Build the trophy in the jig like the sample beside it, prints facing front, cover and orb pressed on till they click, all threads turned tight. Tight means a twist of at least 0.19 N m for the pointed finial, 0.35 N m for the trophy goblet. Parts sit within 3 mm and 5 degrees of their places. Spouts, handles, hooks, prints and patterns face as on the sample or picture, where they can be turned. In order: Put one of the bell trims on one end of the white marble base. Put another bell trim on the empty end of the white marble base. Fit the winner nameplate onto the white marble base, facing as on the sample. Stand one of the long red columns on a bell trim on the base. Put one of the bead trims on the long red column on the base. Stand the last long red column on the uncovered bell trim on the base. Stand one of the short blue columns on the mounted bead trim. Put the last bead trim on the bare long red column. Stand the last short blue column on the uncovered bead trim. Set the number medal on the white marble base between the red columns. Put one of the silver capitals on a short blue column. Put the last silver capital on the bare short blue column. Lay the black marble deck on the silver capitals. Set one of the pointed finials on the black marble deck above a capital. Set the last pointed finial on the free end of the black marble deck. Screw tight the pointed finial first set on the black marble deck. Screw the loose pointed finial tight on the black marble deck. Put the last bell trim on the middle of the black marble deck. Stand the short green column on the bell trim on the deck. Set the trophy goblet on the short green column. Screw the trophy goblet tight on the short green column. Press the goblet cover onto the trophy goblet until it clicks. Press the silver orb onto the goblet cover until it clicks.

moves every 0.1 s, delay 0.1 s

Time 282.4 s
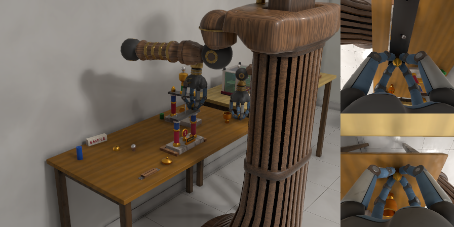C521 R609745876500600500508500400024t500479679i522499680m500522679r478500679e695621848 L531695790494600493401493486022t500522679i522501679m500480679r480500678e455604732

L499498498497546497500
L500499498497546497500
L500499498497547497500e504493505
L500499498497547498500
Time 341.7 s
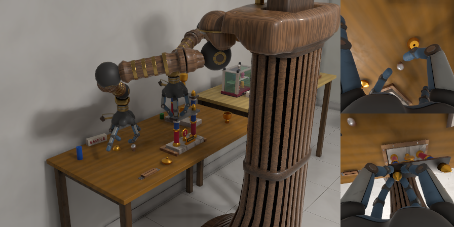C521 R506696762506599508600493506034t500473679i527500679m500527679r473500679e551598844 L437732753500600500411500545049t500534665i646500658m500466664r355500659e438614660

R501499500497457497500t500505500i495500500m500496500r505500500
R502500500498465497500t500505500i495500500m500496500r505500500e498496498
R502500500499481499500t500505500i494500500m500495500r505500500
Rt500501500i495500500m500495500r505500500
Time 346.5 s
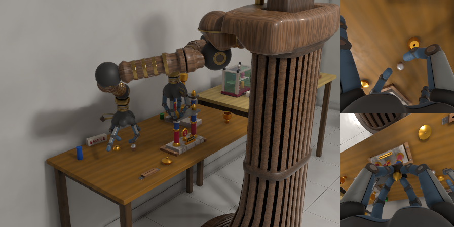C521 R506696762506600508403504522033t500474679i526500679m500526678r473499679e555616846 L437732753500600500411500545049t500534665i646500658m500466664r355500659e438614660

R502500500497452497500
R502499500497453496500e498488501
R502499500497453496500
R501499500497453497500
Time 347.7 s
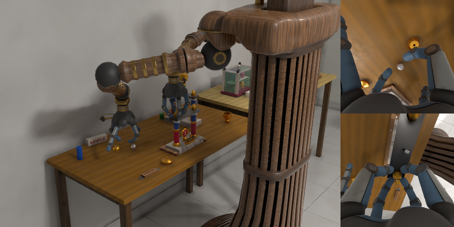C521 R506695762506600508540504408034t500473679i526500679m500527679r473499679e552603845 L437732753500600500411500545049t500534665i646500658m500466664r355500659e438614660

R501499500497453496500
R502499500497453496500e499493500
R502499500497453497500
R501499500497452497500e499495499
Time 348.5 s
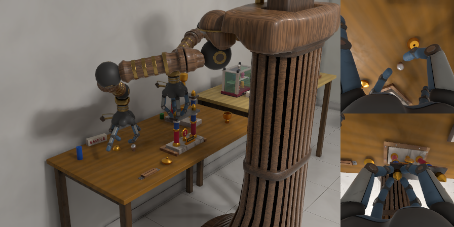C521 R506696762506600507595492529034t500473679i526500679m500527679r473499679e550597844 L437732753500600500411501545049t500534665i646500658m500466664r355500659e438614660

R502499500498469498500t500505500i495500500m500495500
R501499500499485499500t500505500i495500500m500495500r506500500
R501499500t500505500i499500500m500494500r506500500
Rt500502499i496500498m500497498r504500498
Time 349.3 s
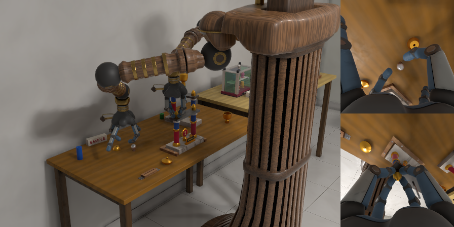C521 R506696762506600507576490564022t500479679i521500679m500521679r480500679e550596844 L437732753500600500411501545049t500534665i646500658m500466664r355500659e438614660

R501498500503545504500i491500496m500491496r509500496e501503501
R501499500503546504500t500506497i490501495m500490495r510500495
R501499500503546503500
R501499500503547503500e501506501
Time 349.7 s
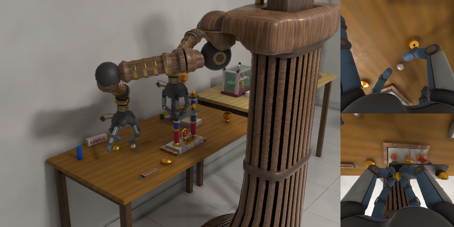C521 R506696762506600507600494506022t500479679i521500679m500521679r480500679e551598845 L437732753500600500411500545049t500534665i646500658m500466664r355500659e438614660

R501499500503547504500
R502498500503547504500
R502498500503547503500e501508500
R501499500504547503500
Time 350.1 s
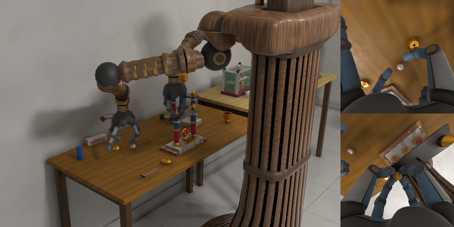C521 R506696762506600507579499438022t500479679i522499679m500521678r480500678e552601845 L437732753500600500411500545049t500534665i646500658m500466664r355500659e438614660

R501499500504547503500e500506500
R502498500503547503500
R502498500503546503500t500507496i489501494m499492496r509500496e501507500
R502498500504546504500
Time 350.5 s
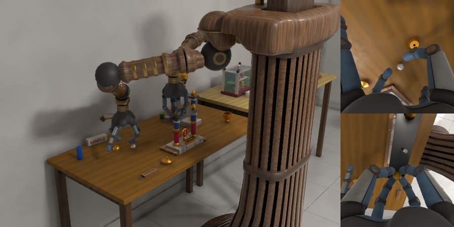C521 R506696762506600507518505402022t500478679i522499679m500520678r480500678e552605846 L437732753500600500411500545049t500534665i646500658m500466664r355500659e438614660

R502498500504547504500e501507500
R502498500503547503500
R502498500503547503500t500508496i490501495m500493497r510500495e501507500
R502498500503547503500
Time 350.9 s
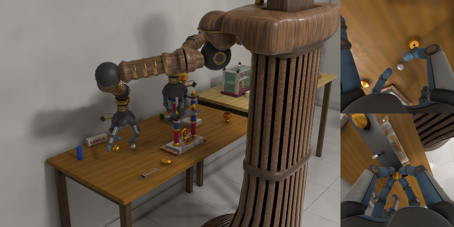C521 R506696762506600507449509414022t500478679i521500678m499520678r479500679e553608846 L437732753500600500411500545049t500534665i646500658m500466664r355500659e438614660

R502498500503547503500
R502498500504547503500e501511499
R502498500504547503500e500509498
R502498500503547503500
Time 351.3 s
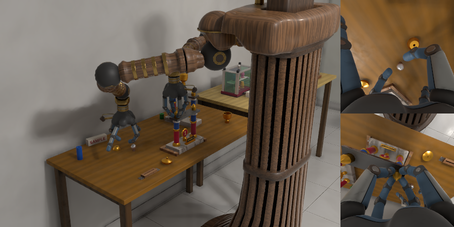C521 R506696762506600507405508470022t500479679i521500678m499520678r479500679e554613846 L437732753500600500411501545049t500534665i646500658m500466664r355500659e438614660

R501498500503547503500e502510500
R502498500503546503500
R502498500504546503500e501509499
R501498500504547503500i491499496m501492497r512499494
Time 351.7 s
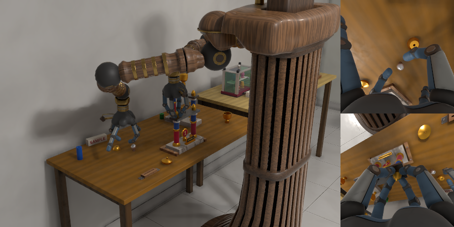C521 R506696762506600507408503540022t500479679i520500678m499521678r479500679e555618846 L437732753500600500411500545049t500534665i646500658m500466664r355500659e438614660

R501498500503547503500
R502498500503546504500e503514498
R502498500503543503500t500505498i495500498m501495498r508500496e501509498
R501498499503536502500t500501499i498500499m500499499r501500499
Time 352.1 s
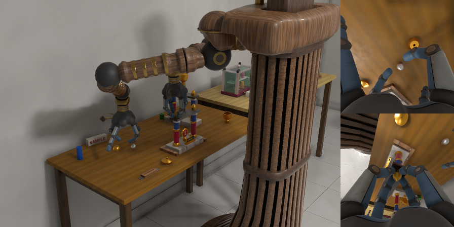C521 R506696762506600507457496590022t500479679i521500678m500521679r479500679e557624845 L437732753500600500411500545049t500534665i646500658m500466664r355500659e438614660

R501498500502522502500t500499500i500500499m499501500r499500500
R502499500500494500500t500498500i501500500r498500500
R502499500498470498500t500498500i502500500m500502500r498500500e498488502
R501499499497457497500t500498500i502500500m500503500r497500500
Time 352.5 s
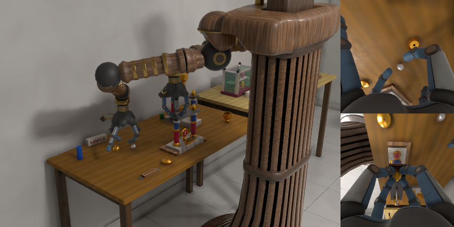C521 R506696762506600507484494598025t500477679i522500678m499522679r477500680e557626845 L437732753500600500411500545049t500534665i646500658m500466664r355500659e438614660

R501499500497453496500t500497500i504500500m500504500r496500500
R502500500497452496500e497486502
R502499500497452497500t500498500m501502500
R501499500497453497500i501500500r499500499
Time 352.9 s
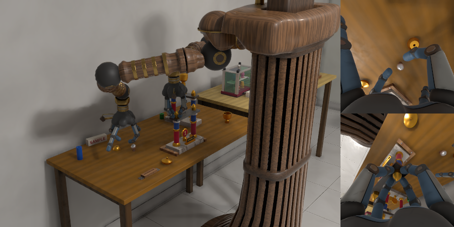C521 R506696762506600507424500566032t500474679i525500678m499526679r474500680e555619846 L437732753500600500411501545049t500534665i646500658m500466664r355500659e438614660

R501499500497453497500t500499500e498488501
R501499500497453496500i501500500
R502499500497452496500e497488500
R501499500497452497500
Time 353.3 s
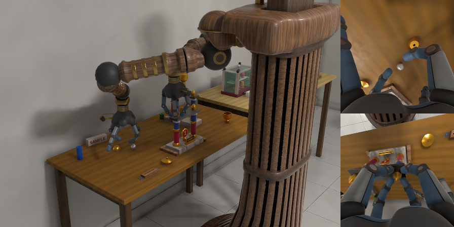C521 R506695762506600508400506499034t500473679i526500678m500527679r473500679e554614846 L437732753500600500411500545049t500534665i646500658m500466664r355500659e438614660

R501499500497453497500e498491500
R502500500497453496500
R502499500497452496500e498490500
R501499500497452497500
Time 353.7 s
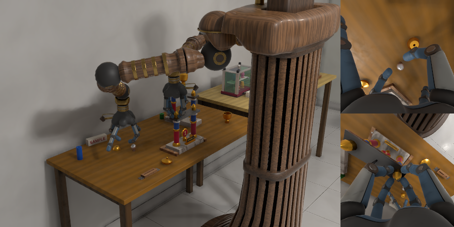C521 R506696762506600508427510432034t500473679i527500678m500527679r473500679e553610846 L437732753500600500411500545049t500534665i646500658m500466664r355500659e438614660

R501499500497453497500e499490501
R502499500497453497500
R502499500497453497500e499492500
R501499500497453496500
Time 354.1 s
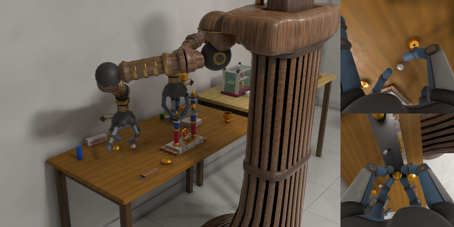C521 R506695762506600507492508401034t500473679i527500678m500527679r473500679e552605845 L437732753500600500411501545049t500534665i646500658m500466664r355500659e438614660

R501499500497452496500e498493499
R501500500497452497500
R502500500497453497500e499492500
R502499500497453497500
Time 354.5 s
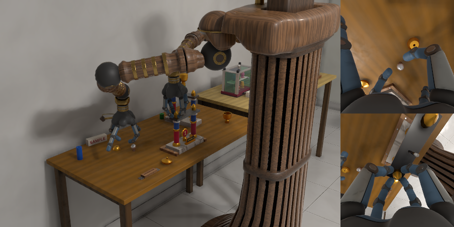C521 R506696762506600507560502420034t500473679i527500678m500527679r473500679e551602845 L437732753500600500411500545049t500534665i646500658m500466664r355500659e438614660

R501498501497452497500
R501499500497452497500e499495499
R502500500497453497500
R501500500497453497500e499493500
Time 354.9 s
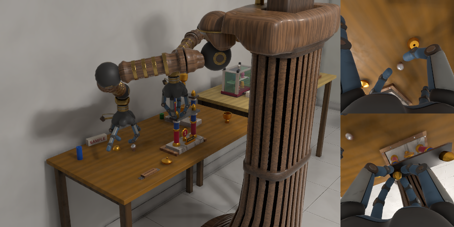C521 R506695762506600508598495481034t500473679i527500678m500527679r473500679e551599845 L437732753501600500411501545049t500534665i646500658m500466664r355500659e438614660

R501500500497453496500t500502500i499500500m500498500r501500500
R501498500497455497500t500505500i496500500m500495500r505500500
R502498500497460497500t500505500m500494500e500495500
R502500500498474498500t500505500i496500500m500494500r505500500
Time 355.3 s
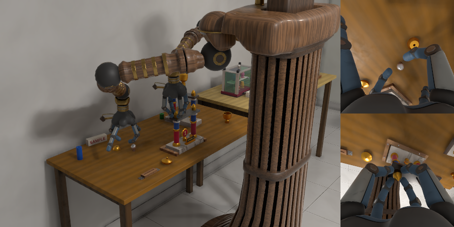C521 R506695762506600507586491550031t500475679i526500679m500525679r474500679e550596844 L437732753500600500411500545049t500534665i646500658m500466664r355500659e438614660

Rt500505500i495500500m500494500r505500500
R501499500t500500499m500499499r505500500
Rt500502499i499500499m500496498r501500499
Rt500505497i495500497m500491495r506500496
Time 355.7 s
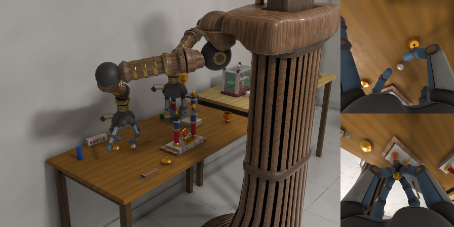C521 R506695762506600507572490568024t500479680i523500679m500522680r478500680e550595844 L437732753500600500411500545049t500534665i646500658m500466664r355500659e438614660

R501500500501514501500t500511495i488500493m501484492r513500492
R501499500502531503500t500515492i480500489m501477487r521500488
R501499500503541504500t500517491i478500487m500475485r523500487e501505501
R502499500503545503500t500516491m500475485
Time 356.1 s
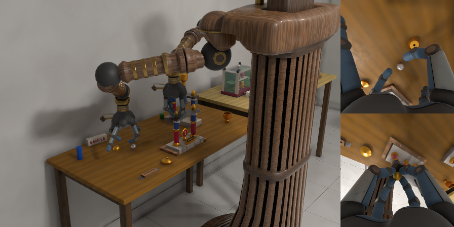C521 R506696762506600507586491550021t500480679i521500678m500521679r480500678e550597844 L437732753500600500411500545049t500534665i646500658m500466664r355500659e438614660

R501498500503546503500e501505501
R501498500503547504500r521500488
R502498500503547504500e502504502
R502498500503547504500
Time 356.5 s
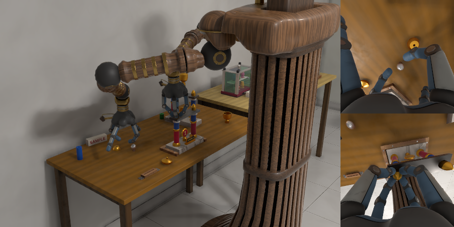C521 R506696762507600507599494491020t500480679i521500678m501520679r481500678e551599845 L437732753500600500411501545049t500534665i646500658m500466664r355500659e438614660

R501498500503547503500
R502498500503547503500i478502487m498477487r520499488e500506499
R502498500504547504500
R502498500504547504500
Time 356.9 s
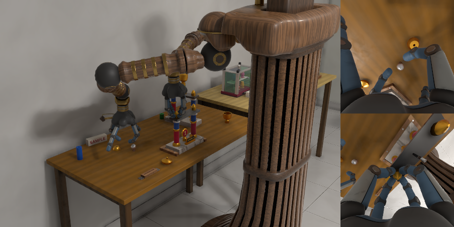C521 R506696762507600506562501422021t500479679i521499678m501520678r481500678e552602845 L437732753500600500411501545049t500534665i646500658m500466664r355500659e438614660

R502498500504547503500e501506501
R502498500504546503500
R502498500504546503500
R502498500504547503500e501506501
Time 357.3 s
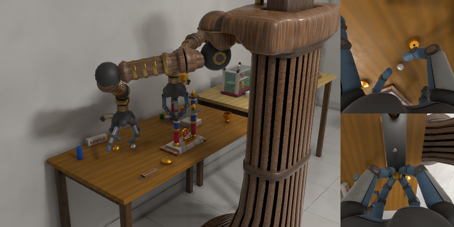C521 R506696762506600507495507400020t500479679i521499678m500519678r480499678e552605846 L437732753500600500411500545049t500534665i646500658m500466664r355500659e438614660

R502498500504547503500t500518489m499479488
R502498500504547503500
R502498500504547503500e501508500
R502498500504547503500
